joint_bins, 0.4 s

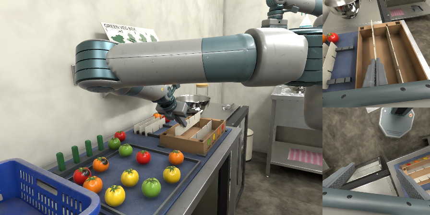R joints 123 49 -93 112 -61 102 -114, 490 -255 380, 0 0 -100, 0 100 0, 128. L joints 94 66 -115 120 -93 25 -8, 575 217 94, 37 -62 -69, -86 -51 0, 2. Torso joints 774. Base. Camera -189 709 405, 87 -43 -24, -46 -89 -5

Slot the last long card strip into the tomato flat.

129 128 128 127 129 129 128 255 121 123 120 123 118 116 131 0 125 128 128 128
